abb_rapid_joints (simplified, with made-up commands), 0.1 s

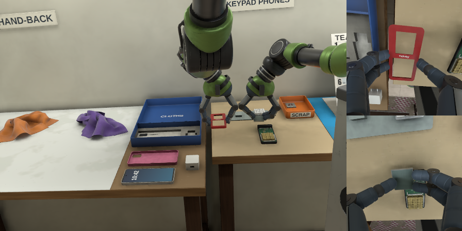R joints 4 3 80 40 -67 105, 516 -181 37, 2 3 -100, -51 -86 -3, 23, tips 0 -20 129, 12 20 131, -12 20 131. L joints -21 25 55 40 -88 77, 535 -33 67, 0 0 -100, -50 -87 0, 43, tips 0 29 145, 12 -31 146, -12 -31 146. Torso joints 748. Base. Camera -411 524 573, 84 -35 -40, -42 -90 -9
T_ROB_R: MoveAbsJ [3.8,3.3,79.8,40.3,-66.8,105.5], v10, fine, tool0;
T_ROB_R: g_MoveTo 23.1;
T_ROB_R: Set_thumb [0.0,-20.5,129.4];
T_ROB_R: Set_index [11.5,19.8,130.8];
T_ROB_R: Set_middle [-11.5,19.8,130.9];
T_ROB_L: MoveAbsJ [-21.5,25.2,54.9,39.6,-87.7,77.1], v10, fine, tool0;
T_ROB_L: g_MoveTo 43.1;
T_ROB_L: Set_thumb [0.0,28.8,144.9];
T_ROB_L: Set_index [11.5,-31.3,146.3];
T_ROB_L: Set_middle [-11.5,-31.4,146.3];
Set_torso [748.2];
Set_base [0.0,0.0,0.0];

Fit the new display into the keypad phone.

T_ROB_R: MoveAbsJ [4.1,-2.5,83.6,40.9,-65.7,104.1], v300, fine, tool0;
T_ROB_R: g_MoveTo 8.1;
T_ROB_R: Set_thumb [0.0,-15.4,127.2];
T_ROB_R: Set_index [11.5,16.7,129.5];
T_ROB_R: Set_middle [-11.5,15.7,129.6];
T_ROB_L: MoveAbsJ [-21.5,25.3,54.6,39.5,-87.6,77.0], v20, fine, tool0;
T_ROB_L: g_MoveTo 28.5;
T_ROB_L: Set_thumb [0.0,-5.5,130.7];
T_ROB_L: Set_index [11.5,1.3,133.6];
T_ROB_L: Set_middle [-11.5,1.3,134.4];
